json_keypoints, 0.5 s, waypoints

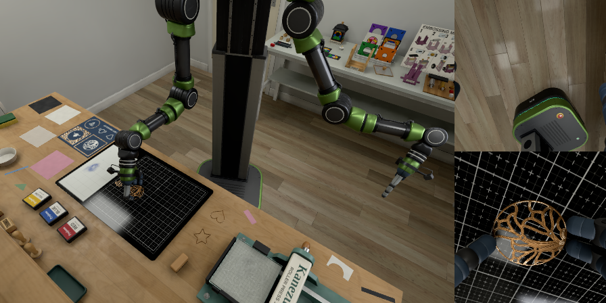R 485 -343 15, 1 0 -100, -100 -8 -1, 61, tips 0 -39 138, 12 39 138, -12 39 138. L 310 717 86, 1 1 -100, 76 -64 0, 126, tips 0 75 145, 12 -74 147, -12 -74 147. Base. Camera 1044 96 898, -70 -8 -71, -15 99 4
{"right": {"points": [484.3, -342.1, 135.1, 525.4, -339.6, 15.3, 444.6, -345.8, 14.9], "thumb": [0.0, -39.2, 137.7], "index": [11.5, 38.8, 138.5], "middle": [-11.5, 39.1, 138.4]}, "left": {"points": [308.5, 715.6, 206.1, 365.9, 669.6, 86.4, 254.2, 763.8, 85.8], "thumb": [0.0, 75.2, 145.4], "index": [11.5, -74.1, 146.5], "middle": [-11.5, -74.1, 146.5]}, "base": [0.0, 0.0, 0.000]}

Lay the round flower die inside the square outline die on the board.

{"right": {"points": [483.7, -342.0, 127.2, 513.1, -340.2, 7.2, 454.3, -344.7, 7.2], "thumb": [0.0, -32.5, 130.0], "index": [11.5, 31.0, 130.5], "middle": [-11.5, 31.1, 130.4]}, "left": {"points": [310.0, 714.9, 206.5, 367.1, 669.0, 86.6, 255.4, 763.2, 86.4]}, "base": [0.0, 0.1, 0.001]}
